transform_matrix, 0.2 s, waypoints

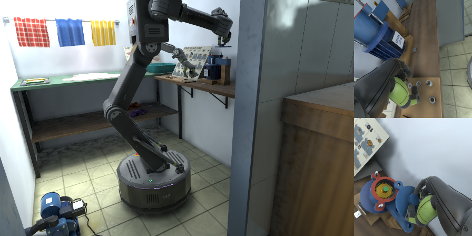R 553 32 1018, 0 0 -100, 88 47 0, 14, tips 17 26 107, 18 66 108, 6 45 63, -10 42 56, -22 42 51. L 390 225 790, 0 1 -100, -62 78 1, 13, tips 17 -27 107, 17 -67 108, 6 -43 75, -10 -40 67, -22 -39 60. Base. Camera -329 -1296 1027, 35 88 -32, 93 -38 -3
right matrix: -0.471 0.882 0.003 0.553 0.882 0.471 -0.003 0.032 -0.004 0.001 -1.000 1.018; gripper: 0.014; thumb: 0.017 0.026 0.107; index: 0.018 0.066 0.108; middle: 0.006 0.045 0.063; ring: -0.010 0.042 0.056; little: -0.022 0.042 0.051
left matrix: -0.784 -0.620 -0.001 0.390 -0.620 0.784 0.011 0.225 -0.006 0.009 -1.000 0.790; gripper: 0.013; thumb: 0.017 -0.027 0.107; index: 0.017 -0.067 0.108; middle: 0.006 -0.043 0.075; ring: -0.010 -0.040 0.067; little: -0.022 -0.039 0.060
base: 0.000 0.000 0.000

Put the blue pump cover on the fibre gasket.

right matrix: -0.471 0.882 0.005 0.542 0.882 0.471 -0.001 0.073 -0.003 0.004 -1.000 1.017; gripper: 0.000; thumb: 0.017 0.034 0.104; index: 0.019 0.056 0.103; middle: 0.006 0.044 0.063; little: -0.021 0.041 0.051
left matrix: -0.785 -0.620 -0.001 0.390 -0.620 0.784 0.011 0.225 -0.006 0.010 -1.000 0.790; thumb: 0.017 -0.027 0.106; middle: 0.006 -0.043 0.074; ring: -0.010 -0.040 0.066; little: -0.021 -0.039 0.059
base: 0.000 0.000 0.001
